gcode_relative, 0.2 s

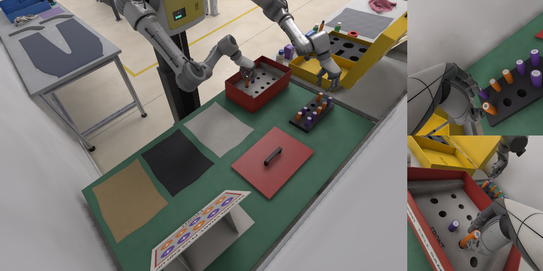R 372 184 932, -1 2 -100, 90 45 0, 12, tips 16 35 134, 26 62 136, 6 65 135, -11 47 60. L 724 376 941, -1 0 -100, -100 -1 1, 31, tips 15 -27 134, 26 -74 135, 7 -74 135, -11 -44 71. Base. Camera 1033 -598 1727, -52 33 -79, 65 76 -11

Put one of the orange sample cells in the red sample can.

T1 G91 G1 X0.3 Y0.3 Z-3.5 A0.2 B-0.2 C0.0 S0.0
T2 G91 G1 X0.0 Y0.0 Z0.0 A0.0 B0.0 C0.0 S30.5
